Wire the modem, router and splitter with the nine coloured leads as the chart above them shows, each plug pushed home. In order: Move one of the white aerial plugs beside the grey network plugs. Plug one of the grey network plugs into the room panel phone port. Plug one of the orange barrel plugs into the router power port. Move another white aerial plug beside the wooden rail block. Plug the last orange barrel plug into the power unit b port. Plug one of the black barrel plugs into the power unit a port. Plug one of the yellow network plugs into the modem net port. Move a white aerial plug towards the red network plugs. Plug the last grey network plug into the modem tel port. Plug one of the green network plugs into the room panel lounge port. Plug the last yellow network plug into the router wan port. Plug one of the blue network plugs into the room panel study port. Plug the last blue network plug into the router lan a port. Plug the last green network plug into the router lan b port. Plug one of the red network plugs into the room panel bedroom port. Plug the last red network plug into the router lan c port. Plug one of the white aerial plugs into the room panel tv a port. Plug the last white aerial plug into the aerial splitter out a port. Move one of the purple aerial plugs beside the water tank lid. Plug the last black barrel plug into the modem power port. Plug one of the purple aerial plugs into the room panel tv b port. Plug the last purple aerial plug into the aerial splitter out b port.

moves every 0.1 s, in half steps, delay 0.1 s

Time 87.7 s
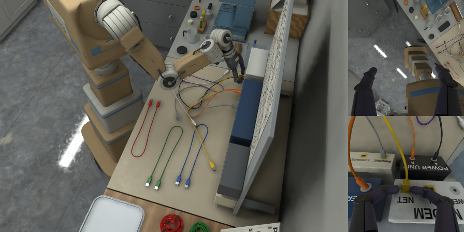C555 R566749480549586485529500596022t500478629i500517629e483725462 L445652613500600500557500418126t500575646i500426647e393597592

R430468469500520500500
R411490439497520493500
R402508419495520490500
R405518414495518490500e403528441
R404526416494516494500e396520448
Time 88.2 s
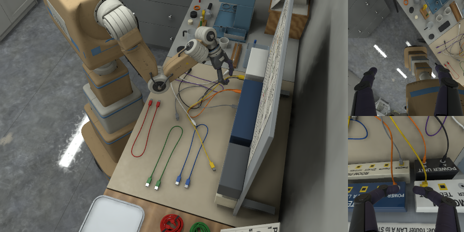C555 R548743469549584477544499590026t500478630i500521630e470731459 L445652613500600500557500418126t500575646i500426647e392597592

R403530425497516501500e397512461
R400536437506520513500e405510494
R401542451514524523500e421508529
R411558465520528529500
R427576477522532530500
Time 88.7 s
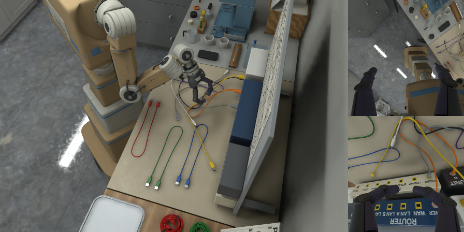C555 R522753450540587472559499581026t500478630i500521630e443735455 L445652613500600500557500418126t500575646i500426647e393597592

R454596484519534523500
R477602488512536514500
R488590493511536509500
R493566496510530506500
R496536500507520504500
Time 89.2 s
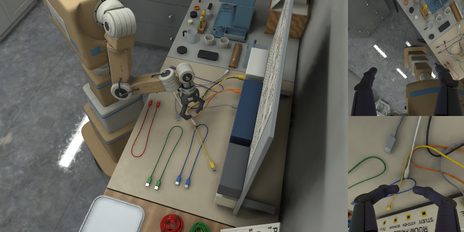C555 R511778446515597479581500559026t500478630i500521630e436735457 L445653613500600500557500418126t500575646i500426647e393597592

R497514501
hold
hold
hold
R504512505510504503500
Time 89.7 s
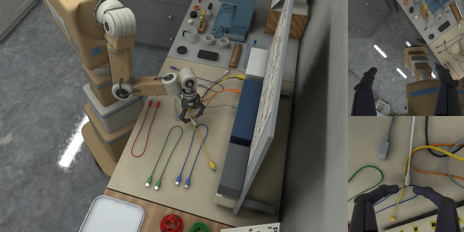C555 R511783446511597480586500551026t500478630i500521630e437735457 L445653613500600500557500418126t500575646i500426647e393597592

R509528508518506509500
R507532507515506507500
R502530504507502504500
R497528501
R496522500t500506500i500495500
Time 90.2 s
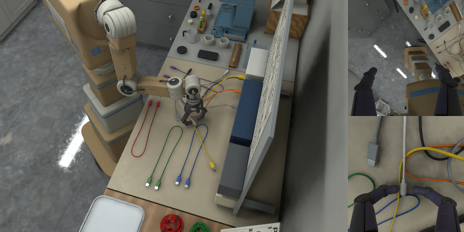C555 R512791447506599490587500548026t500478630i500521630e442736463 L445653613500600500557500418126t500575646i500426647e393597592

R496512500
R497510501t500504501
Ri500497502
Rt500501502i500497502
Rt500501502i500497502
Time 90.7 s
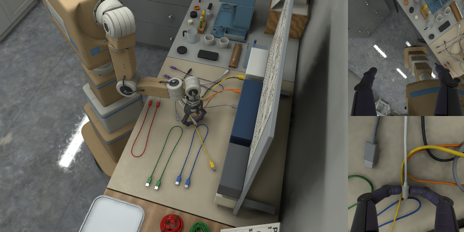C555 R512792447506599490587500549014t500484628i500515629e442736462 L444653613500600500557500418126t500575646i500426647e393597592

Rt500502502i500497502
Rt500502502i500497502
Rt500498501i500501501
Rt500505498i500491496
Rt500511494i500482489
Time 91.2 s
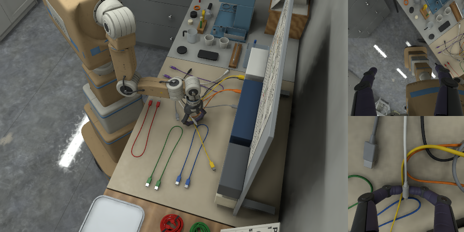C555 R512792448506599490587500549010t500485628i500513629e442736462 L444653613500600500557500418126t500575646i500426647e393597592

Rt500516491i500476484
Rt500515492i500478486
hold
hold
Rt500515493
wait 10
R497502501
R499490502
R499476502
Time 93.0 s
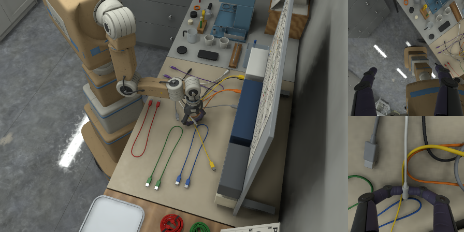C555 R512793447506599490587500549006t500487627i500510627e442736462 L445653613500600500557500418126t500575646i500426647e393597592

R498468499i500478487
R496468500t500511494i500482491
R496468500t500508496i500487494
R497470501t500507497i500488494
R499480502
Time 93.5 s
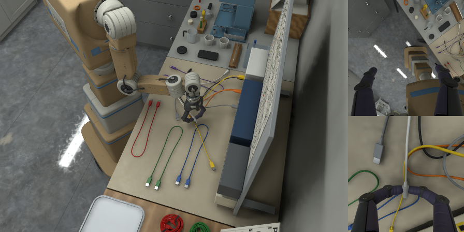C555 R512785447506599490587500549007t500487629i500511630e442736464 L445652613500600500557500418126t500575646i500426647e393597592

hold
R498498499
hold
hold
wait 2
Re498500492
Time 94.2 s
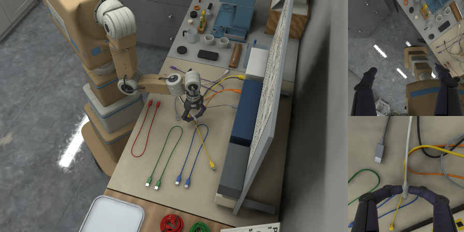C555 R512784447506599490587500549007t500487629i500510630e443736465 L445653613500600500557500418126t500575646i500426647e393597592

hold
R494490499498502499500e491498480
R483480497497504498500e482498480
R459474494495508497500e458496481
R430472492491514495500e427490477
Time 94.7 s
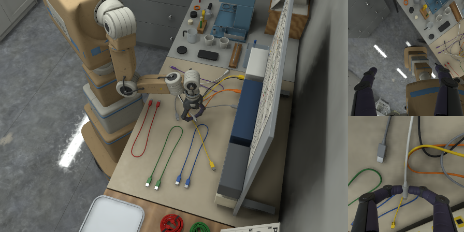C555 R511782447506599488588500547007t500487629i500510630e440736461 L445653613500600500557500418126t500575646i500426647e393597592

R410476490489520495500t500509495i500487493e408480470
R403484490489524495500t500511494i500485491e406472471
R403496490492524498500t500512492i500482488e408466474
R403508495496526500500t500514491i500480486
R412526495496526500500t500515490i500477484
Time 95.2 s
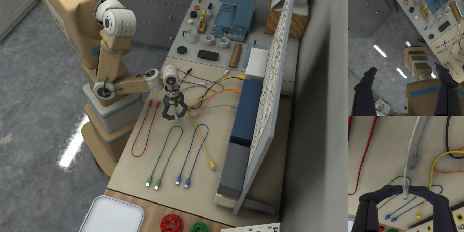C555 R488778444508597478595500531007t500487629i500511630e417730454 L444653613500600500557500418126t500575646i500426647e393597592

R425546496494522499500t500513492i500480487
R448554497494514499500t500514490i500477484
R475548499496506500500t500516489i500475482
R493534500
hold
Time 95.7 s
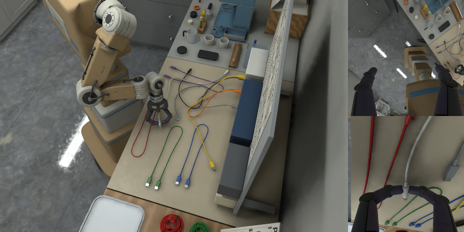C555 R472789443505596471599500515006t500488629i500510629e409718435 L444653613500600500557500418126t500575646i500426647e393597592

Rt500508495i500486492
Rt500499500i500499500
Rt500498500i500502500
R498498499t500497500i500504500
Rt500492500i500509500
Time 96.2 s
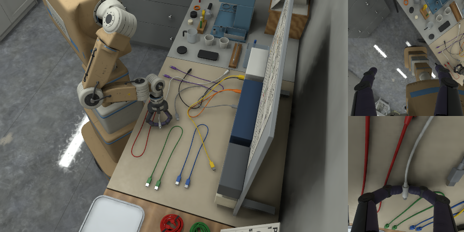C555 R472791443504596472599500515010t500486629i500512630e409718434 L445653613500600500557500418126t500575646i500426647e393597592

Rt500490500i500510500
Rt500495500i500507500
Ri500503500
Rt500501501
hold
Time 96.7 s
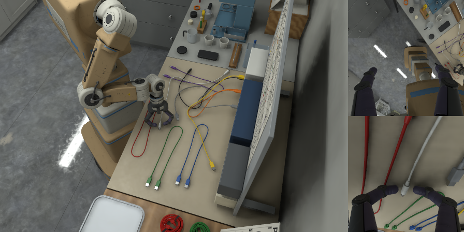C555 R472791443504596472599500515028t500477629i500522630e409719434 L445653613500600500557500418126t500575646i500426647e393597592

R498492499
R500480500
R499468502
R497458501
R496462500
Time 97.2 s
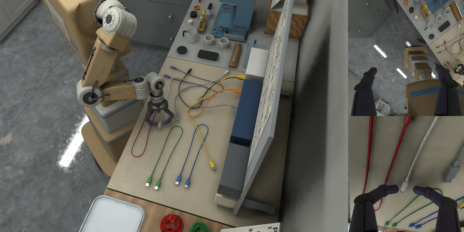C555 R472788443504596472599500515027t500478630i500522630e407719437 L445653613500600500557500418126t500575646i500426647e393597592

hold
hold
R499498497
hold
hold
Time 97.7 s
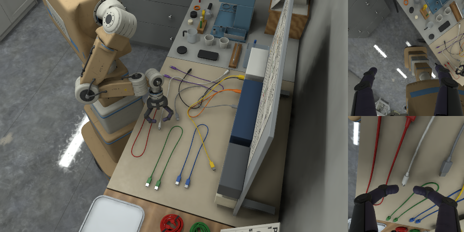C555 R472783443504596472599500515027t500478630i500522630e405719441 L445653613500600500557500418126t500575646i500426647e393597592

R499482509497500498500
R504468521496500500500
R521466543497494501500
R543470564497488501500
R567486555496490500500
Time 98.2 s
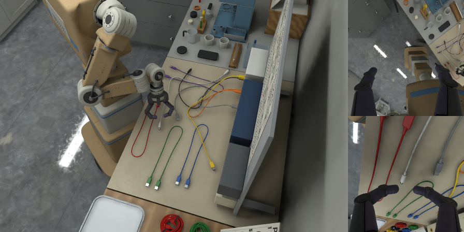C555 R474778448505595470599500516027t500478630i500522630e409721439 L444653613500600500557500418126t500575646i500426647e393597592

R579504532494496499500
R564522511491502499500
R540532499492504498500
R516526496495502497500
R504512498
